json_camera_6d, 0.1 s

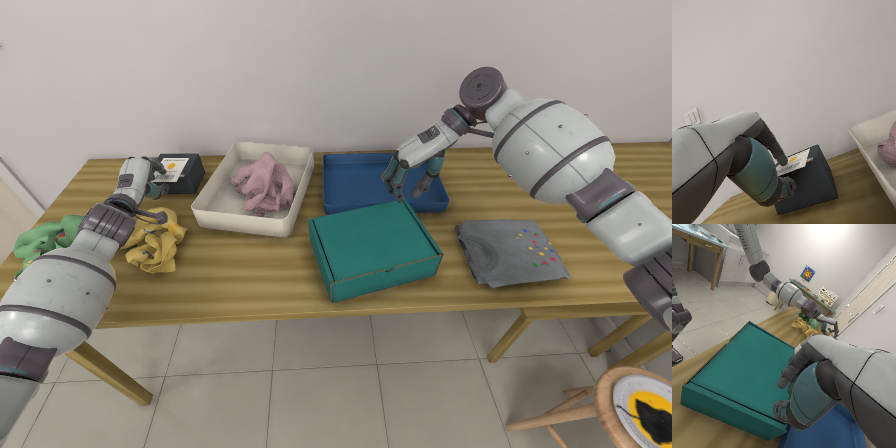R 169 -74 760, -8 70 70, -97 9 -20, 20, tips 22 37 153, 30 78 155, 6 78 154. L -484 -126 897, 0 -7 100, 18 98 7, 11, tips 22 -36 153, 23 -80 155, 8 -54 93. Base. Head -5 46. Camera 1435, 0 -70 -72
{"right": {"position": [0.169, -0.074, 0.760], "rotation": [0.206, 0.704, -0.680, -0.975, 0.089, -0.204], "gripper": 0.020, "thumb": [0.022, 0.037, 0.153], "index": [0.030, 0.078, 0.155], "middle": [0.006, 0.078, 0.154]}, "left": {"position": [-0.484, -0.126, 0.897], "rotation": [0.984, -0.179, -0.012, 0.179, 0.981, 0.069], "gripper": 0.011, "thumb": [0.022, -0.036, 0.153], "index": [0.023, -0.080, 0.155], "middle": [0.008, -0.054, 0.093]}, "base": [0.000, 0.000, 0.000], "head": [-0.082, 0.798]}

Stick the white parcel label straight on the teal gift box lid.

{"right": {"position": [0.169, -0.074, 0.759], "rotation": [0.207, 0.704, -0.680, -0.975, 0.089, -0.204], "gripper": 0.020, "thumb": [0.022, 0.038, 0.152], "index": [0.030, 0.078, 0.154], "middle": [0.006, 0.078, 0.155]}, "left": {"position": [-0.484, -0.126, 0.897], "rotation": [0.984, -0.179, -0.012, 0.179, 0.981, 0.069], "gripper": 0.008, "thumb": [0.022, -0.039, 0.153], "index": [0.024, -0.076, 0.155], "middle": [0.008, -0.054, 0.093]}, "base": [0.000, 0.000, 0.000], "head": [-0.079, 0.799]}
